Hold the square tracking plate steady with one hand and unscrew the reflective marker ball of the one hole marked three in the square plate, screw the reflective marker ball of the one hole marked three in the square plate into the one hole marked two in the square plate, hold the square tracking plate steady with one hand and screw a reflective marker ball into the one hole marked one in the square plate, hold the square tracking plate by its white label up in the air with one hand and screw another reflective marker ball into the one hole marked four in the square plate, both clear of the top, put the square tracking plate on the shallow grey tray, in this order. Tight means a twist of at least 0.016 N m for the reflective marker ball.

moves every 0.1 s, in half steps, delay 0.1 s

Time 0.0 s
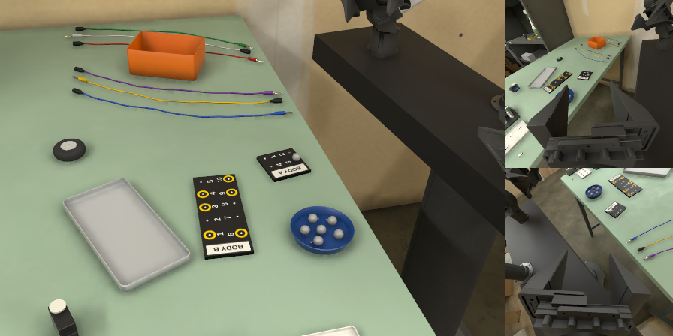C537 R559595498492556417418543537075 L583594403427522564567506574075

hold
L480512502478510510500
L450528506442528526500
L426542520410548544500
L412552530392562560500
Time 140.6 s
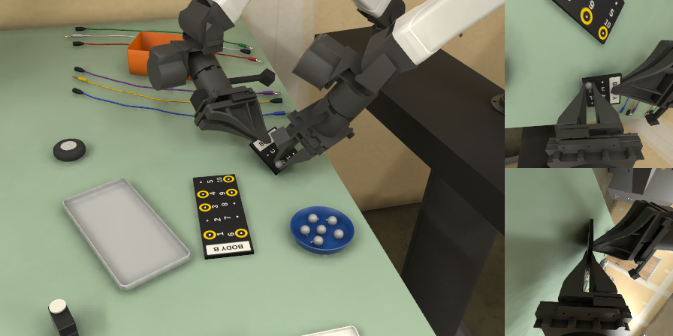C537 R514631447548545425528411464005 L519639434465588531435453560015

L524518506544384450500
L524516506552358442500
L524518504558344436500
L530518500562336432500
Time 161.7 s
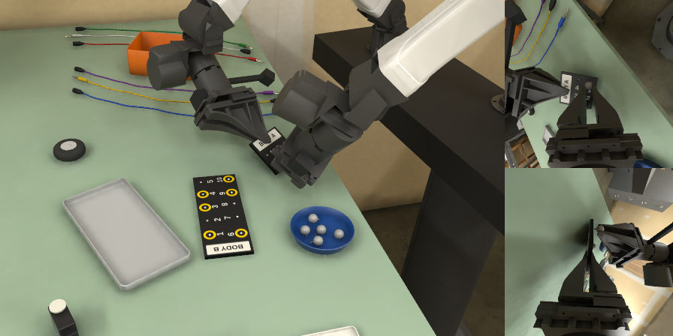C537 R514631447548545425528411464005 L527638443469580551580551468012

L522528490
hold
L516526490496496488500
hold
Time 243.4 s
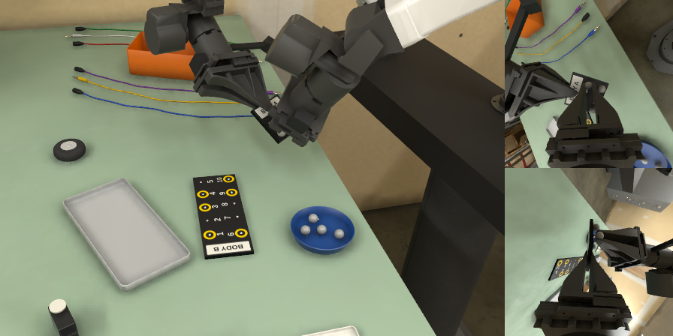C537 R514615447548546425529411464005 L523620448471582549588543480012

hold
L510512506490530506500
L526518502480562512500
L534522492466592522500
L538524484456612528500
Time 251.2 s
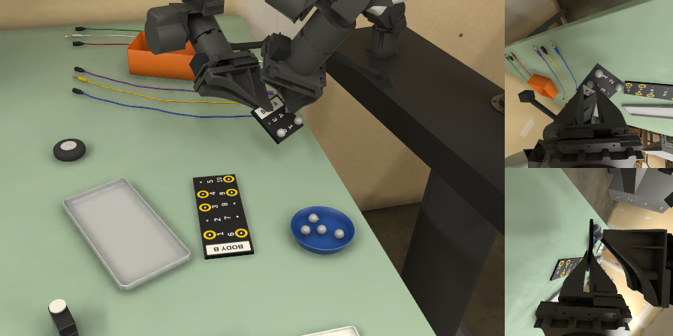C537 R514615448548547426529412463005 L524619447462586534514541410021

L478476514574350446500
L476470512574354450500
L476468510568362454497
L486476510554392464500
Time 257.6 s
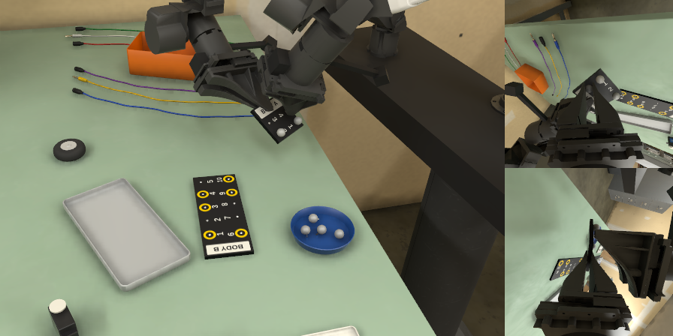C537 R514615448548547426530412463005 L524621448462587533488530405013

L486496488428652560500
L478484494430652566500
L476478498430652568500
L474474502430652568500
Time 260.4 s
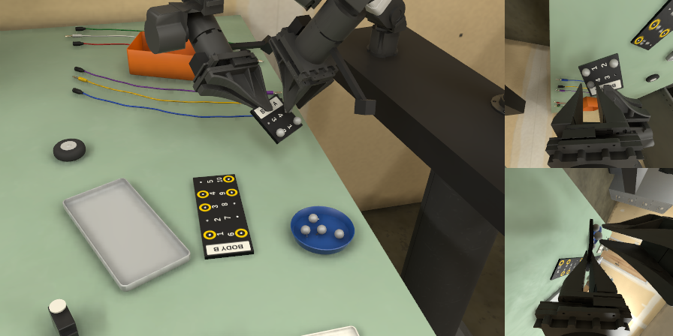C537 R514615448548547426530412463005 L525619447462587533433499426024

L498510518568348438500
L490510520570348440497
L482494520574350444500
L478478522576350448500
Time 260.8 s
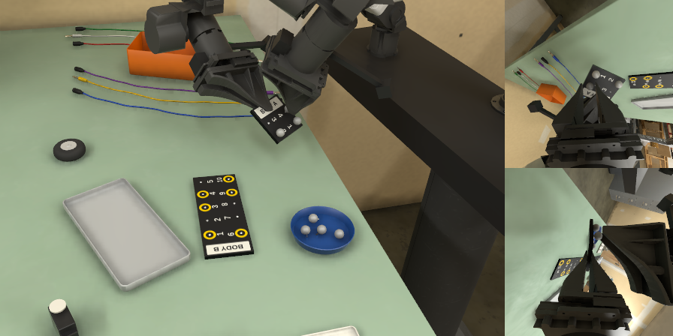C537 R514615448548547426530412463005 L524618448461586533497534406021

L480480518578352448500
L480478516576352446500
L478470512574356450500
L476468510570364456497
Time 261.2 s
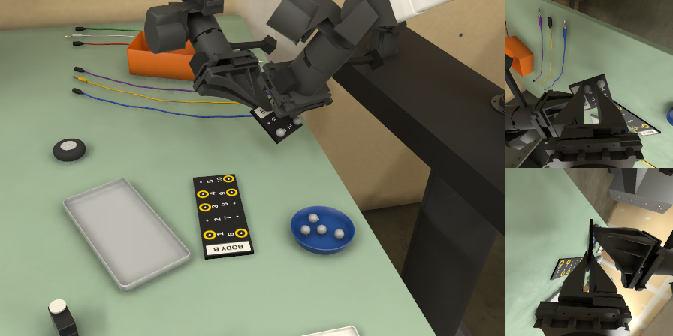C537 R514615448548547426530412463005 L524621448463587533562550440021

L484474510554392466500
L496482510538426476500
L496488510524454486500
L498496508512480494500
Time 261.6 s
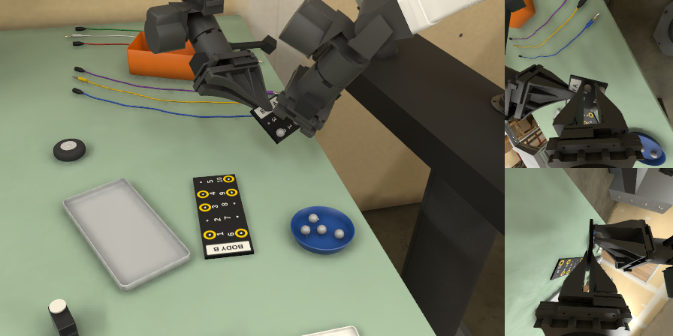C537 R514615448548547426530412463005 L523621449462586533588545483018

L508504502494520504500
L516510496474562516497
L520514492456600530500
L524518488442628538497
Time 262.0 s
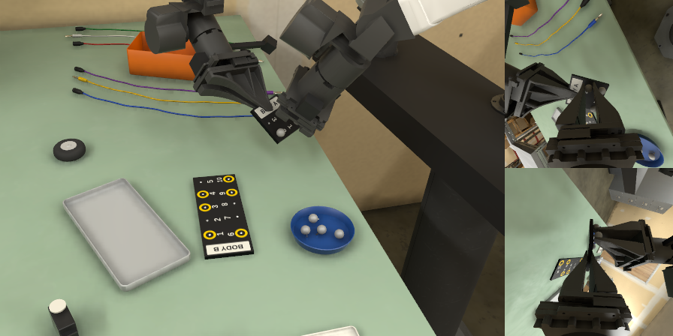C537 R514615448548547426530412463005 L523621449462586533581549468015

L520522486434642544500
L516522484430652548497
L512522482428654550500
L508520482428656550500
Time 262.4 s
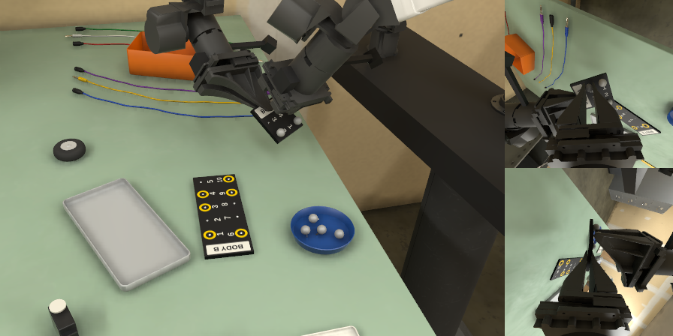C537 R514615448548547426530412463005 L524621449462586533532546417013

L502518482428656552500
L496514484428654552500
L488500488428652558500
L482486492428650564500
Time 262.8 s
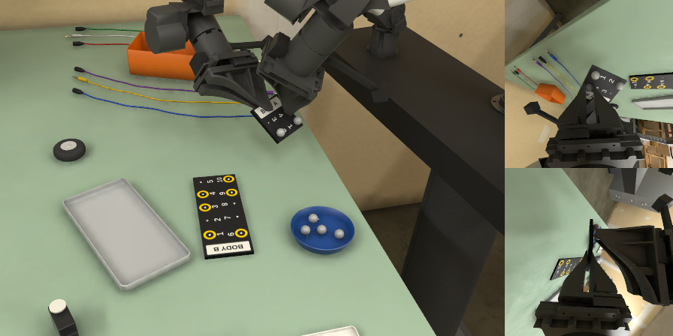C537 R514615448548547426530412463005 L524621448461586533462518409013

L478482496428652566500
L476478502428652568500
L478474504428652568500
L476474508430652568500
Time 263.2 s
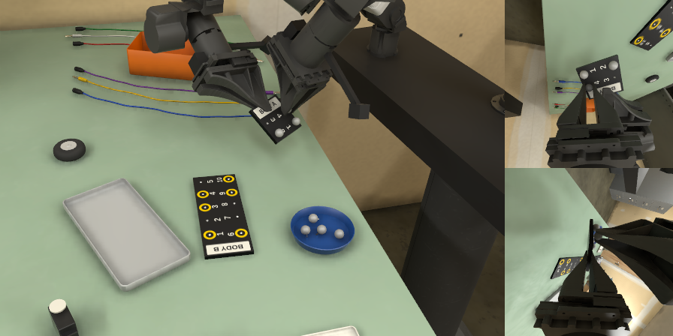C537 R514615448547548426531412463005 L523621448461586532414479453013

L478472512430652568500
L480472516430652568500
L484472518432650566500
L488474518436640562500
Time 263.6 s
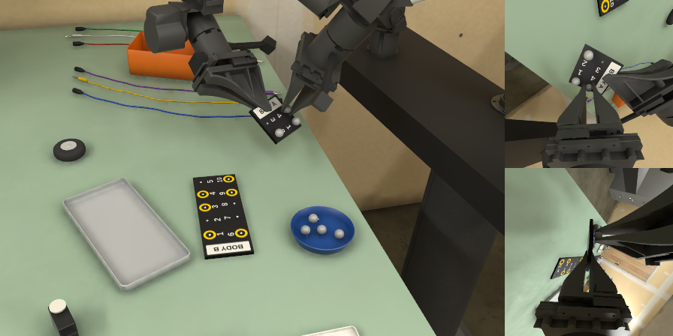C537 R514615448547548426531412463005 L522621448461586532419451532013

L494480512452612548500
L500484504470578532500
L500486500
hold
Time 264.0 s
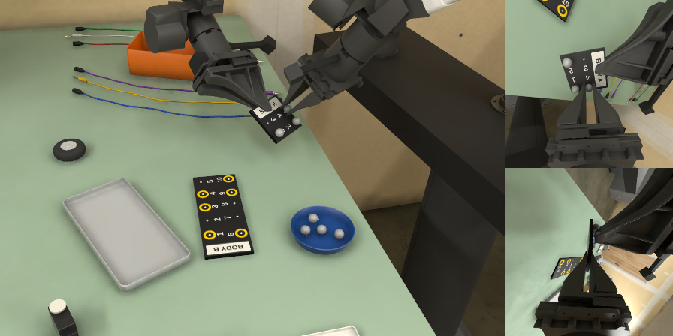C537 R514615448547548426531412463005 L522621448461586532444450566013

hold
L516500504518468482508
L528510502534422460500
L534512498552380444500
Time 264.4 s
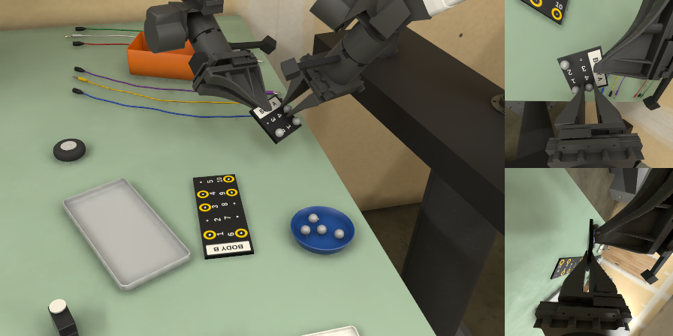C537 R514615448547548426531412463005 L523621448461586533439450562021

L530508494560352434503
L532514494566338430500
L534516496570332426500
L532514502572330426500
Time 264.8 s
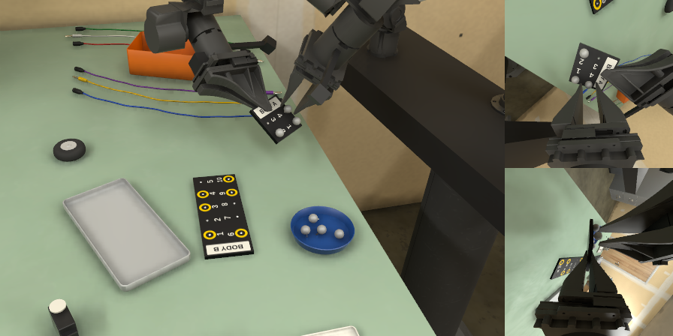C537 R514615448547548426531412463005 L524619447461586533408460496024

L526510504572330426500
L518506508574330428500
L512506512574332428500
L508506516576332428500
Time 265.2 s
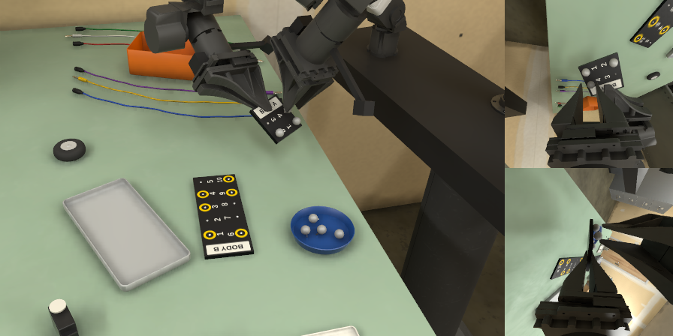C537 R514615448547548426531412463005 L524619447461586533433498426024

L500502520578334430497
L490490522580336436500
L480476524584336440500
L476478522584338442500
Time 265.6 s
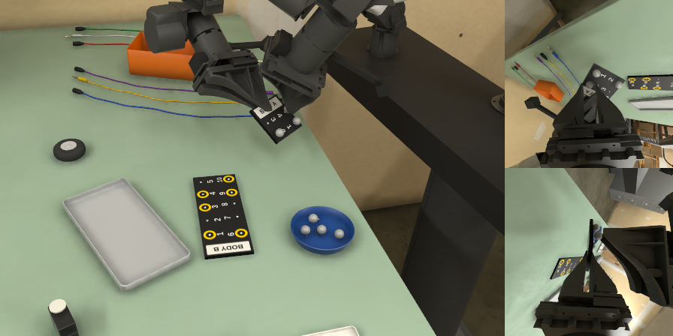C537 R514615448547548426531412463005 L523618448460585534513541410021

L476484518584338440500
L478482514582342442500
L476474510578352448497
L484474510562382462500
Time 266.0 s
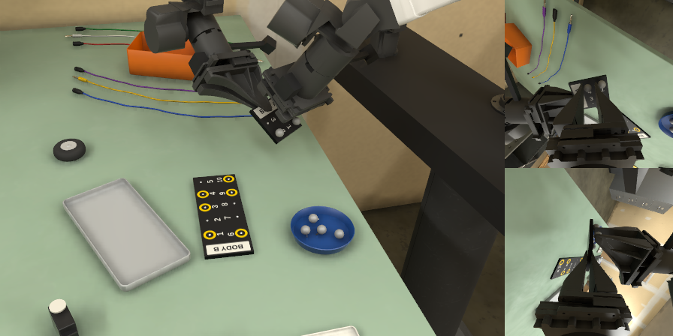C537 R514615448547548426531412463005 L523621448462586533571550450018

L494478508542418474497
L498488506526450484500
L500498504512478492497
L508506500494520504500
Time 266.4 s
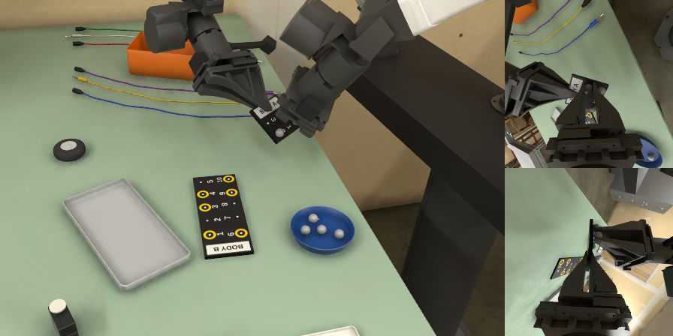C537 R514615448547548426531412463005 L523621449461586534587546484013

L518514494474560516497
L522518492456598528500
L524520490440626538500
L520522486432642544500
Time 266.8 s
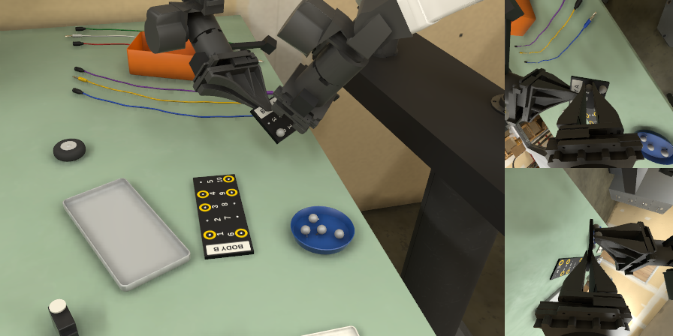C537 R514615448548547426531412463005 L523621449461586534568551447013

L516522482428650548500
L512520482426654550500
L506518480426656552500
L502516482426656552500
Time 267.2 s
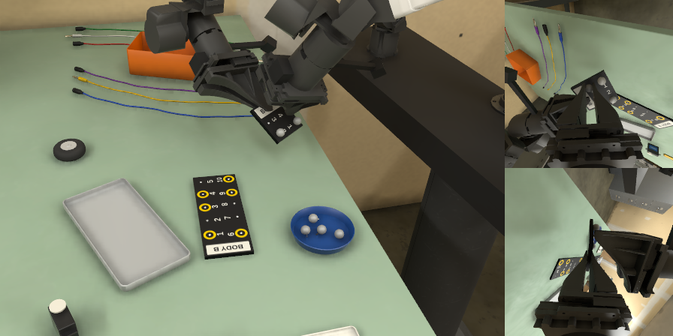C537 R514615448548547426531412463005 L523621448461586533515541410013

L496512484426654554500
L488498488426652560500
L480484492428650564500
L476478496428650566500
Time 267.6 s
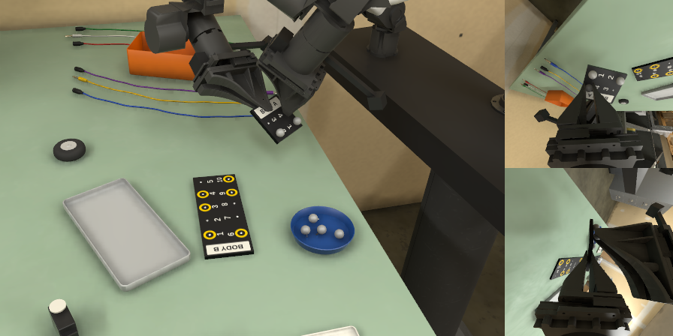C537 R514615448547548426531412463005 L523621448461586533446507416013

L476474500428650568500
L478472504428652568500
L476470508428652570500
L478470512428652568500
